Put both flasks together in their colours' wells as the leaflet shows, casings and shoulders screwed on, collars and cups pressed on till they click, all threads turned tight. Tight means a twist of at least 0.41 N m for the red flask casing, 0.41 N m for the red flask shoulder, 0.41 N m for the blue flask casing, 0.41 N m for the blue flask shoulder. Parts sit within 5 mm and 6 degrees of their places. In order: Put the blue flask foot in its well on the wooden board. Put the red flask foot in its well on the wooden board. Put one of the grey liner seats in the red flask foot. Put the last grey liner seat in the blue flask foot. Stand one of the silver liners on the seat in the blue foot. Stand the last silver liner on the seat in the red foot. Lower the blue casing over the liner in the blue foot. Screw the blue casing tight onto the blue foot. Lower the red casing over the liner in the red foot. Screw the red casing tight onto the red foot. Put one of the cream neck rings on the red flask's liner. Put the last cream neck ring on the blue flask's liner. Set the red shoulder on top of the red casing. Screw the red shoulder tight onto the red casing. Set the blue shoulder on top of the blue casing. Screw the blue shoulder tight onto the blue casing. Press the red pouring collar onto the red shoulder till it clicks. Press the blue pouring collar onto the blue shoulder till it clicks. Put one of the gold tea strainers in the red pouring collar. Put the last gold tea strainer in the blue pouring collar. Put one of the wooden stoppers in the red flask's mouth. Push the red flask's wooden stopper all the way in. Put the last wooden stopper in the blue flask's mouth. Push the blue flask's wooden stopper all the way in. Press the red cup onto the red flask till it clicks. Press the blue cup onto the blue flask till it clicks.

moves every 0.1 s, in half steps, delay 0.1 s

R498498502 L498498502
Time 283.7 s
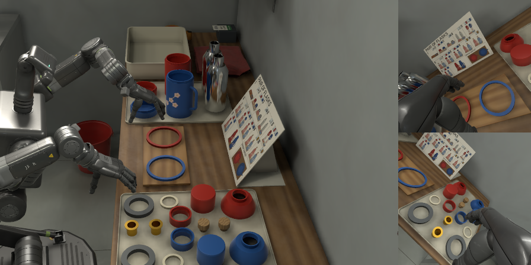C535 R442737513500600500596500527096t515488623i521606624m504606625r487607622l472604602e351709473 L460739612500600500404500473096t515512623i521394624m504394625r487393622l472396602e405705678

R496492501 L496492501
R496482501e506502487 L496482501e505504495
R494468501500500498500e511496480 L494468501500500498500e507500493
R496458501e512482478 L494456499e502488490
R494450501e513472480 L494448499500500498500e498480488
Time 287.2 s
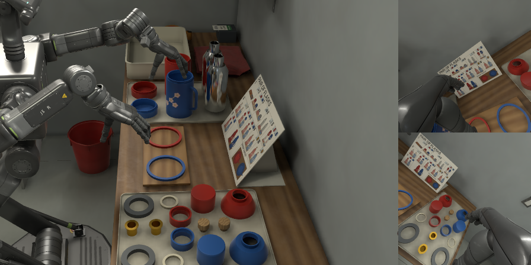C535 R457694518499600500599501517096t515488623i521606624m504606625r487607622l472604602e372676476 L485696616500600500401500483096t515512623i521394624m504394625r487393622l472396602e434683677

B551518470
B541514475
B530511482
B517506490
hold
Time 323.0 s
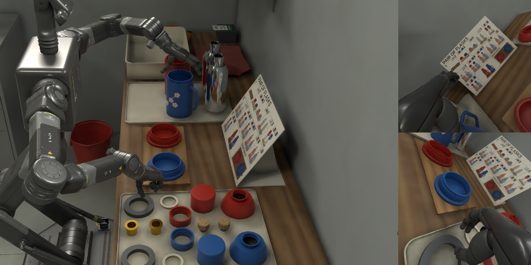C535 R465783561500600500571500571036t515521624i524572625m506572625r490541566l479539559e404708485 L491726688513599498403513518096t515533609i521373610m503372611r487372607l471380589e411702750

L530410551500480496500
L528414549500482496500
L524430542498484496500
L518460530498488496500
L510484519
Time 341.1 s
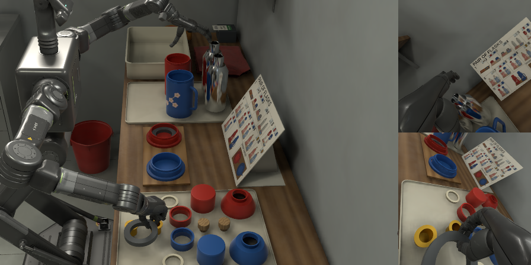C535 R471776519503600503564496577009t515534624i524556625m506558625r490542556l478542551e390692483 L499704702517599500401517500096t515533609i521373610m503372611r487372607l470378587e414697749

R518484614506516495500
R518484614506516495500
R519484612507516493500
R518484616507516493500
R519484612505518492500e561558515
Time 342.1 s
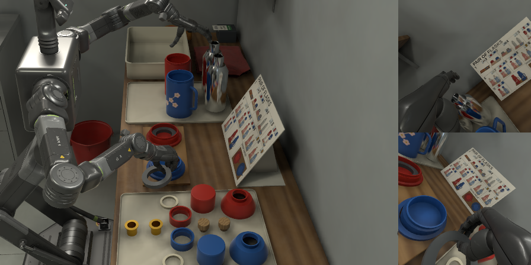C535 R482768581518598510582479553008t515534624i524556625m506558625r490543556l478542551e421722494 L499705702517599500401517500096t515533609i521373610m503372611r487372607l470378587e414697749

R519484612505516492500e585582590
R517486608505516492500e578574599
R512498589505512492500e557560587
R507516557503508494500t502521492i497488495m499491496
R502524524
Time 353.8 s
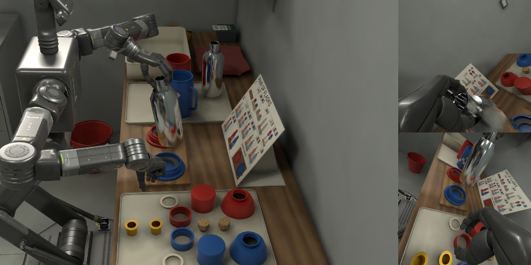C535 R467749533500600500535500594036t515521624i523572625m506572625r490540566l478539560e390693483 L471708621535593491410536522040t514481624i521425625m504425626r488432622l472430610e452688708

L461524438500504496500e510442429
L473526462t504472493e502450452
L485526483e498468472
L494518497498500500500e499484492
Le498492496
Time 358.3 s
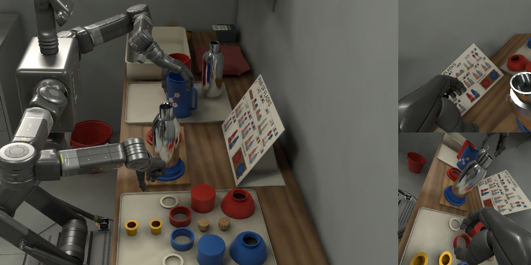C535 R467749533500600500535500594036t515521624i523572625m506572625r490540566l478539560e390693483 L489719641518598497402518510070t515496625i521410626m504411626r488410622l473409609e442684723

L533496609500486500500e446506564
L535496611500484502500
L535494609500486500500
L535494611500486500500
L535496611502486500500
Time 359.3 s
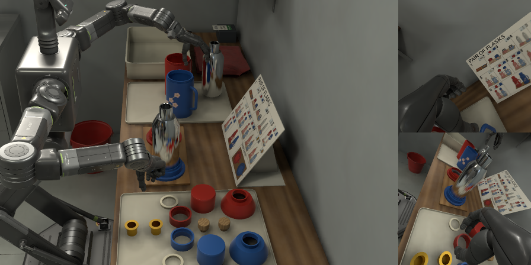C535 R466749533500600500535500594036t515521624i523572625m506572625r490540566l478539560e390693483 L507717698517598502403517485070t515496625i521410626m504411626r488410622l473410609e418689746

L535496609500486500500
L535496609500484500500
L535494607502486500500
L535496609502486500500
L535496609500486500500
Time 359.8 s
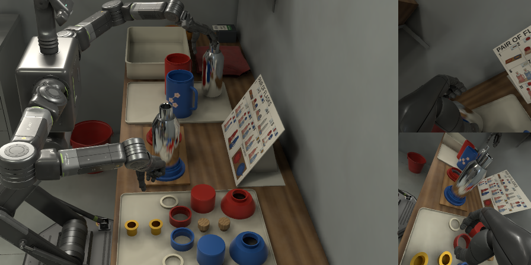C535 R466749533500600500535500594036t515521624i523572625m506572625r490540566l478539560e390693483 L517716727516599505405517473070t515496625i521410626m504411626r488410622l473410609e414690748

L533496607500486498500e504496494
L533494607502486498500
L533494605502486498500
L532498597500486500500
L524506572500490500500
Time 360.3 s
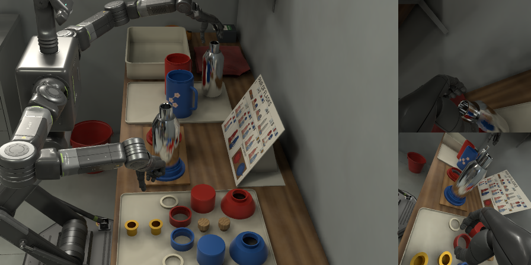C535 R466749533500600500535500594036t515521624i523572625m506572625r490540566l478539560e390693483 L524716752516599506409517462070t515496625i521410626m504411626r488410622l473410609e417690747

L516514544502494498500
L506512521502496498500
hold
hold
hold
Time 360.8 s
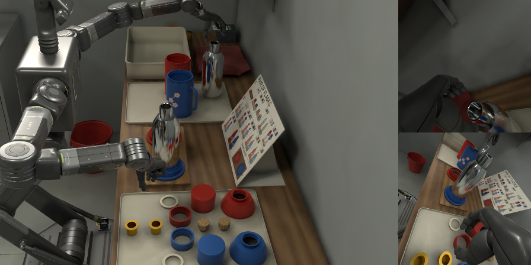C535 R467749533500600500535500594036t515521624i523572625m506572625r490540566l478539560e390693483 L527718761516598507411517458070t515496625i521410626m504411626r488410622l473410609e421691745

L500508498t500498500i500502500m500503500r500503500l499502500
L500520498t500496500i500504500m500505500r500505500l499504500
L500526498t500496500i500504500l500503500
L498526498t500496500i500504500m500505500r500505500l500500499
L498528498t500496500i500504500l499497498
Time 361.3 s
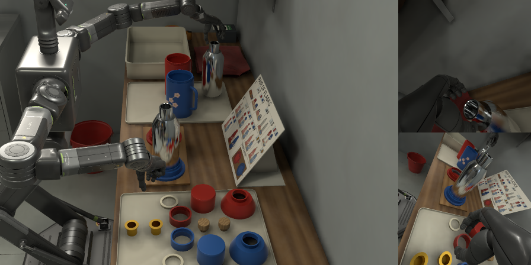C535 R467749533500600500535500594036t515521624i523572625m506572625r490540566l478539560e390693483 L527723760516598508411518458061t515492625i521415626m504416626r488415622l474418611e420693745

L498532500t500496500i500504500l499497498
L500534500t500494500i500503500m500502499r500501500l499498498
L500530500t500499500l499494498e500504502
L498520500l500504499
Lt500501500l499500499
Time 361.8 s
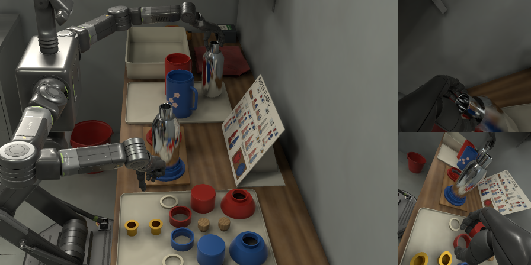C535 R467749533500600500535500594036t515521624i523572625m506572625r490540566l478539560e390693483 L528730760516598508411517458053t515487625i521419626m504419625r488418622l473414610e420695746

Ll500501500
Lm500499500
L500498500t500497500i500503500m500502500r500503500l500503500
Lt500492500i500508500m500508500r500508500l500509500
Lt500488500i500512500m500512501r500512500l500511500
Lt500489500i500512500m500512501r500512500l500511500
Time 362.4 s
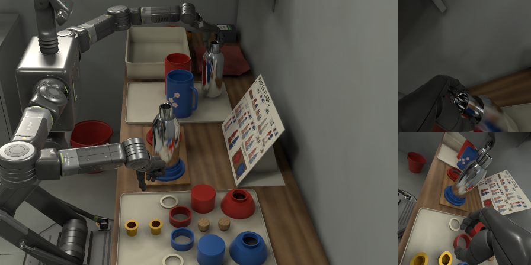C535 R467749533500600500535500594036t515521624i523572625m506572625r490540566l478539560e390693483 L527731760516598508411518458043t515483625i521425626m504425625r488425622l472424610e419695746

Lt500496499i500502499m500500499r500505500l500504500
Lt501484497i499506498m500501498
Lt502472493i499512497m500503497
Lt502471492i499516497m500507498
Lt503471492i500518496m501510497
Li500519495r500502500l500502500
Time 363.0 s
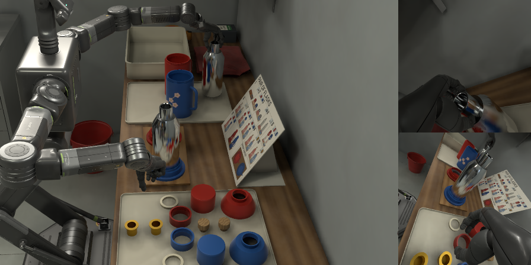C535 R467749533500600500535500594036t515521624i523572625m506572625r490540566l478539560e390693483 L527731760516598507411517458041t515480624i521424626m504425625r488430622l472429610e419695746

hold
Li499519496
hold
hold
hold
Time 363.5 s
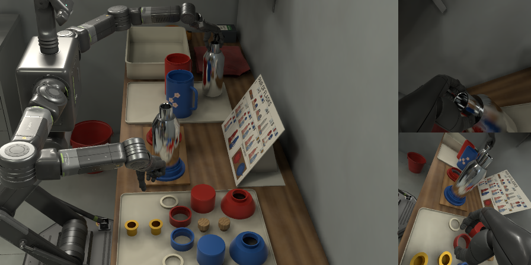C535 R467749533500600500535500594036t515521624i523572625m506572625r490540566l478539560e390693483 L528731760516598507411517458040t515480624i522425626m504425625r488432622l472430610e419695746

hold
L498494500
L498474498
L496446496500502500500
L493416491500504500500
L489396485500506498500
L484384479500506498500
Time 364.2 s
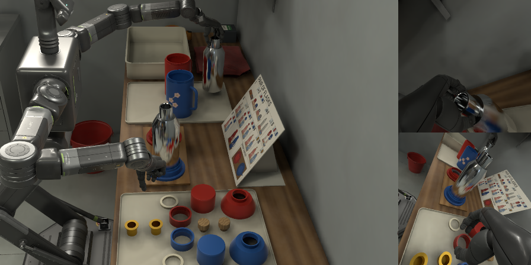C535 R467749534500600500535500594036t515521624i523572625m506572625r490540566l478539560e390693483 L527720759516599507410517460040t515481624i522425626m504425625r488432622l472430610e420690745

L480384474500508498500e494456496
L475388468500512498500
L468392457500518498500
L457404442500522496500
L448420431503526494500
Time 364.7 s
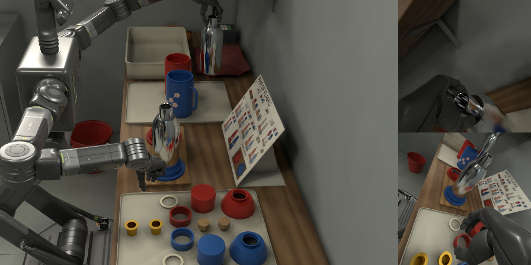C535 R467749533500600500535500594036t515521624i523572625m506572625r490540566l478539560e390693483 L521692750518598505406519470040t515481624i522425626m504425625r488432622l472430610e417681745

L441432421503530494500
L437442416500532496500t504472492
L435456412498534496500e460496517
L434468408499536494500
L432484406499536494500
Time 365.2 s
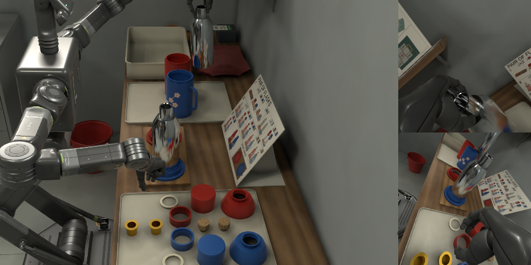C535 R467749533500600500535500594036t515521624i523572625m506572625r490540566l478539560e390693483 L505677729524597501403525497040t516481624i522425626m504425625r488432622l472430610e408680750

L432494406497536494500
L432498406497538494500
L432500406497538494500
L434510408497536494500
L436524408496536496500
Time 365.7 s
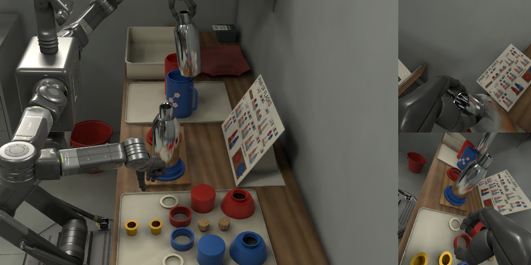C535 R466749533500600500535500594036t515521624i523572625m506572625r490540566l478539560e390693483 L490676707529595492408530525040t516481624i522425626m504426625r488432622l472430610e401683753

L441544417496534496500
L446562423496532496500
L452576432494528496500
L455580436494526497500
L455584436496524498500
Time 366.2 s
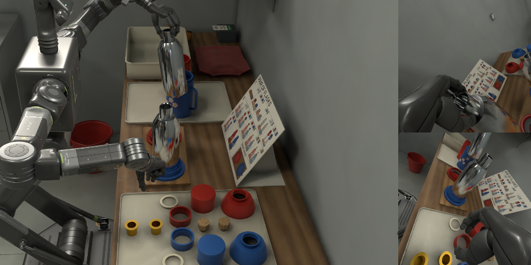C535 R466749533500600500535500594036t515521624i523572625m506572625r490540566l478539560e390693483 L474689685530594482421535550040t517481624i522425626m504426625r488432622l472430610e394690755

L457582438496524498500
L460574446496522498500
L468564457496518498500e484510503
L480550472496510498500e488506503
L491538487498506498500e492506501
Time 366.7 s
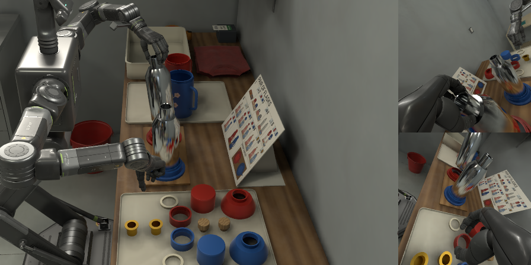C535 R466749533500600500535500594036t515521624i523572625m506572625r490540566l478539560e390693483 L464710669527593474433537564040t517481624i522425626m504426625r488432622l472430610e388695757

L496522498e494504501
Le496502500
L502496502
hold
hold
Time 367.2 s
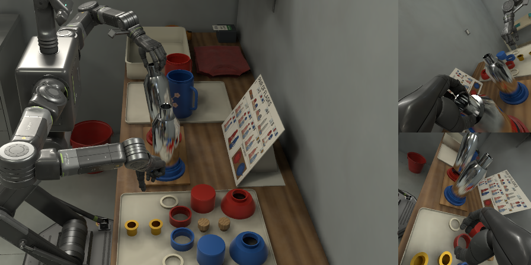C535 R466749533500600500535500594036t515521624i523572625m506572625r490540566l478539560e390693483 L462716668527592473435538566040t517481624i522425626m504426625r488432622l472430610e387696757

hold
L502496500t501472492
L504496500
hold
L502498502
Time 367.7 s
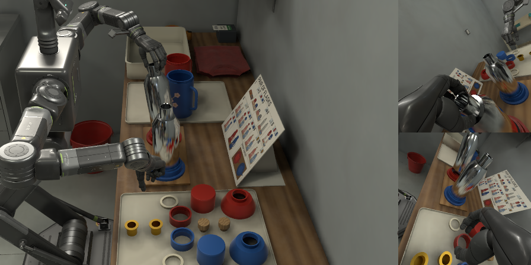C535 R466749533500600500535500594036t515521624i523572625m506572625r490540566l478539560e390693483 L463716668527592473435538566040t516481624i522425626m504426625r488432622l472430610e387696757

L500498502498500500500
hold
L504502500
L512514497498500498500
L512522497
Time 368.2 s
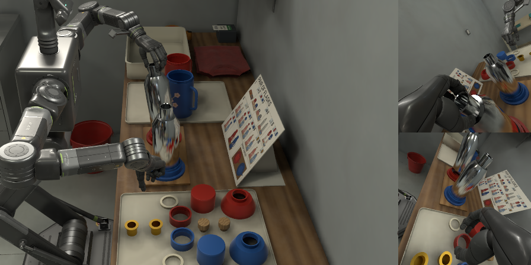C535 R466749533500600500535500594036t515521624i523572625m506572625r490540566l478539560e390693483 L463716668527592473435538565040t516481624i522425626m504426625r488432622l472430610e387696757

L504522500
L496516506
L491510511
L491508511
L494512505
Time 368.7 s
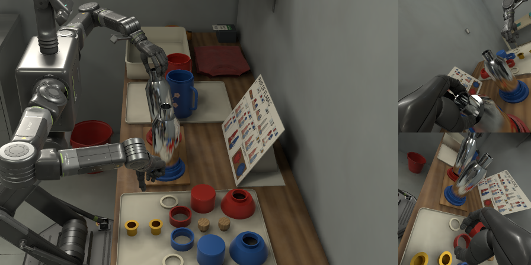C535 R466749533500600500535500594036t515521624i523572625m506572625r490540566l478539560e390693483 L463722668528592472435539565040t516481624i522425626m504426625r488432622l472430610e385697757

L502512498502500500500
L513508489504500504500
L522504482507500509500
L528500474511500511500e571490488
L531500470513500511500e578488485
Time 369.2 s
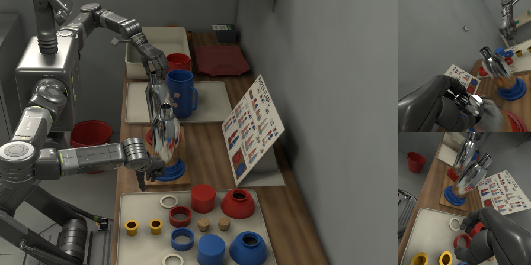C535 R466749533500600500535500594036t515521624i523572625m506572625r490540566l478539560e390693483 L466725666524594476434534567040t516481624i522425626m504426625r488432622l472430610e394697756

L531502470513500511500e578486477
L528504472511500511500e570486476
L526504476509500509500e560488475
L517504483507500507500
L509502493
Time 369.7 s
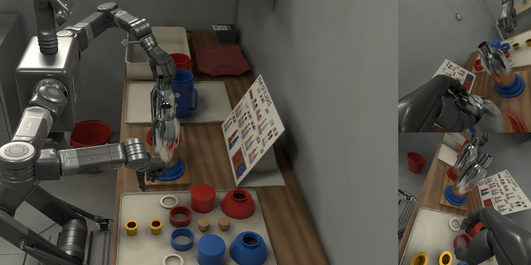C535 R466749533500600500535500594036t515521624i523572625m506572625r490540566l478539560e390693483 L473726659514598486431519570040t516480624i522425626m504425625r488432622l472430610e411693750

hold
hold
L500500504500500500500t501479495i498515497m500508498
L502498502t500493499i499505499m500503499
Lt500501500i500499500m500499500r500499500l500499500
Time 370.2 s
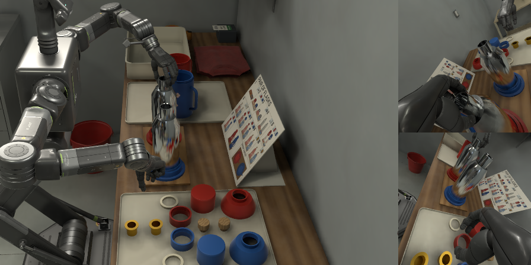C535 R466749533500600500535500594036t515521624i523572625m506572625r490540566l478539560e390693483 L473726659513598488431518570040t516480624i522425626m504425625r488432622l472430610e412693750

L502498502t500501500r500498500l500498500
Lt500501500i501498500m500498500r500497500l500497500
L499494506498498500500t500502500i500498500m500497500r500497500l500497500
L503482516496496504500t500506500i500495500m500494500r500493500l500493500
L509474535492494505500t500510500i499491500m500490500r500485500l500484500
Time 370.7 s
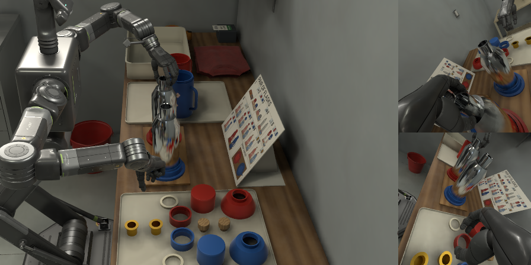C535 R466749533500600500535500594036t515521624i523572625m506572625r490540566l478539560e390693483 L473725659513598487430518569047t516484625i522421626m504422625r488429622l472427610e411693750

L516488566483488511500t499513500i499485499m500486500r500481500l501483499
L522512590477484516500t499515500i499480498m500483500r500480500l501485497
L527526607472480520500t499517499i500483499m500482500r500481499l500487495
L527528609472480520500t500517498i500486498m500482498r500485499l499487494
L527528605474480518500t500517494i500488494m500483494r500483495l500487493
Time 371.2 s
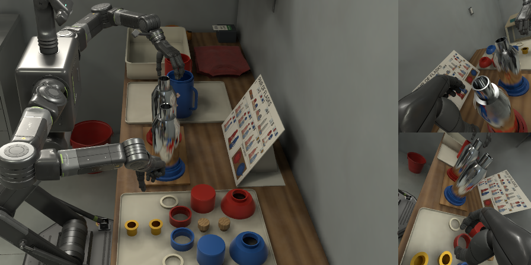C535 R466749533500600500535500594036t515521624i523572625m506572625r490540566l478539560e390693483 L478726678503595470419520556094t515506624i521396624m504398626r488400622l473403606e396697755

L527528605474480518500t500515493i500486492m500483491r500485494l500487491
L527530605472478520500t501516491i500483488m500485490r500485492l499486489
L527530605472480520500t499515489i500484488m500485489r500486490l498485487
L526528601474480518500t500512491
L524526592477482516500t499506494i500496496m500496496r500492493
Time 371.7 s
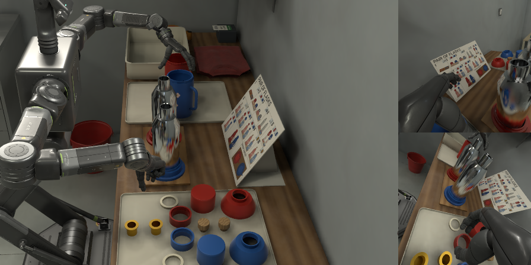C535 R466749533500600500535500594036t515521624i523572625m506572625r490540566l478539560e390693483 L485733705495585447408516535096t515531612i521374611m504373612r487377611l471382592e390701756

L516528566483486513500t501502497i500499499m500499499r500495496l499496495e508504499
L511528539491492507500e510502499
L505518516e502498500
hold
L500498498500500500500
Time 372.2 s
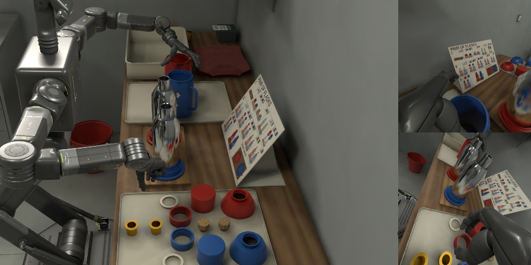C535 R466749533500600500535500594036t515521624i523572625m506572625r490540566l478539560e390693483 L488739717494578438404513526096t515535608i521372608m504371610r487371606l471379588e391701756

hold
L500500500
hold
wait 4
L498520498t500499501m500501500r500503503l500499500
L496542498t500494504i500504502m500503501
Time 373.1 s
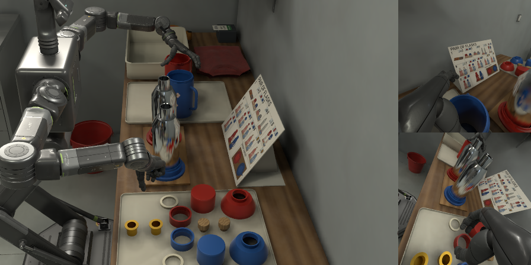C535 R466749533500600500535500594036t515521624i523572625m506572625r490540566l478539560e390693483 L488739717494578438404513526096t515535608i521372608m504371610r487371606l470378588e391701756

L496552498t500499501i500502502m500502502r500502502
L498548498t500496503i500503502m500501501
L500542498t500485509i500509505m500505502
L500534500t500498501i500502501m500501500
L500520500t500492505i500504503m500503502r500503502l501502503
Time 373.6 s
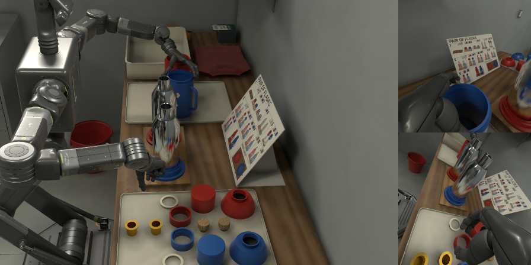C535 R466749533500600500535500594036t515521624i523572625m506572625r490540566l478539560e390693483 L487751717494578438404512526096t517526614i521380613m504376612r487373608l470378587e392704756

Lt498507496i500495498m500498500r500501500l500500501
Lr500502501l500499500
Lt498502499i499500500m500499500r500504503l501503503
Lt499502498i500499499r500499499l500499499
Lt500501499
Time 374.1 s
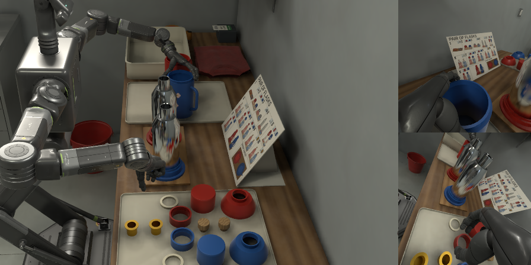C535 R466749533500600500535500594036t515521624i523572625m506572625r490540566l478539560e390693483 L487753716493578438404512526096t515531612i521376612m504374612r488377611l471380589e392705756

L500496500t500502499
hold
hold
hold
Lt500494504i500505504m500505504r500504504l501505505
Lt500490507i500511508m500511508r500510508l501510510
